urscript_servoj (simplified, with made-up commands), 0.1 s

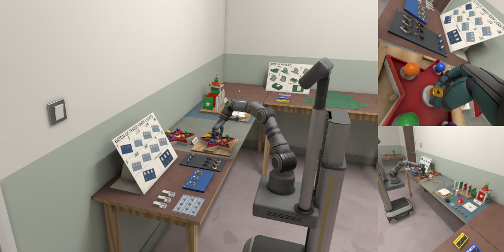R joints 50 38 11 64 31 81 -97, 478 -253 842, -1 0 -100, 64 77 -1, 19, tips 13 23 104, 20 55 105, 6 55 105. Torso joints 351. Base. Camera 17 1524 1640, 32 -87 -37, -94 -34 -1
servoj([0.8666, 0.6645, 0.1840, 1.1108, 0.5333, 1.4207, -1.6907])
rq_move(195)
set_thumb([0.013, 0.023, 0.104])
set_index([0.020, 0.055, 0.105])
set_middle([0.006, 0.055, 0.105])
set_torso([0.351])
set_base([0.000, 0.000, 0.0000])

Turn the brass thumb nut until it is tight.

servoj([0.8380, 0.4149, 0.1148, 1.4860, 0.6169, 1.0110, -1.3580])
rq_move(244)
set_thumb([0.014, 0.035, 0.101])
set_index([0.019, 0.050, 0.104])
set_middle([0.005, 0.049, 0.103])
set_base([0.000, 0.000, 0.0001])
